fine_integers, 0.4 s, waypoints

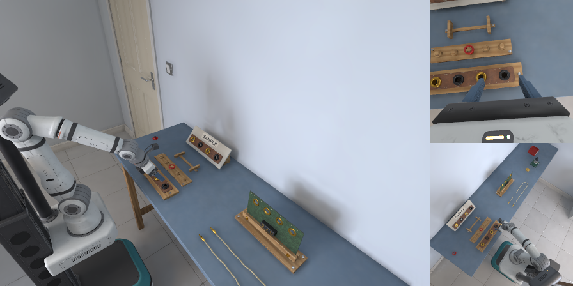R 413 -115 112, 49 -1 -87, -2 -100 0, 76. Base. Camera 80 -942 883, 53 64 -56, 78 -63 2
41262,-11528,11213,30322,-290,7922,7592,0,0,0

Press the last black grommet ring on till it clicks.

41135,-11502,11426,30396,-301,7827,7992,-27,0,0
